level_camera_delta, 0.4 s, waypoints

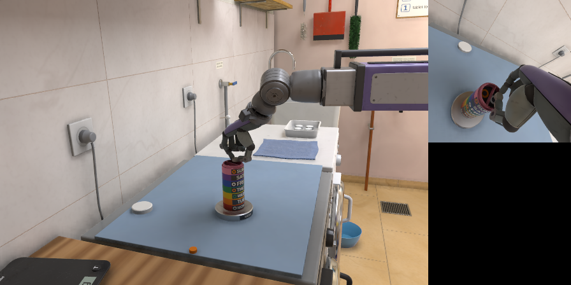R 47 307 850, 0 100 0, -68 0 74, 0, tips 17 34 104, 18 63 104, 6 34 80, -8 30 73, -18 31 65. Base. Camera 1307, -1 28 96, 100 4 0

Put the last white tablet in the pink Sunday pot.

R500502499500500500501t501502499i500498499m500500500r500500499l501500501 B500500500
